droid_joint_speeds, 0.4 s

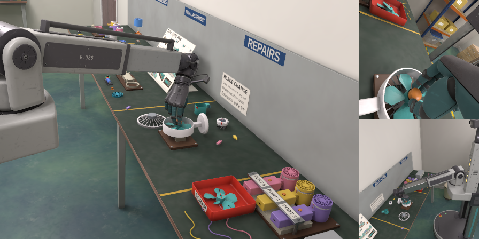R joints -13 76 257 -13 -111 159, 660 91 84, 0 0 -100, -84 -54 0, 17, tips 15 31 121, 24 63 123, 6 62 123, -8 29 65, -17 31 57. Torso joints 698. Base. Camera -156 -884 712, 58 69 -44, 78 -62 7

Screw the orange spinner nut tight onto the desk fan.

[-0.03, 0.00, -0.014, -0.12, 0.05, -0.20, 0.79, -0.002, -0.023, 0.005, 0.002, 0.013, 0.003, 0.000, 0.015, 0.005, -0.002, 0.001, 0.002, -0.002, 0.000, 0.002, 0.000, 0.000, 0.000, 0.000]
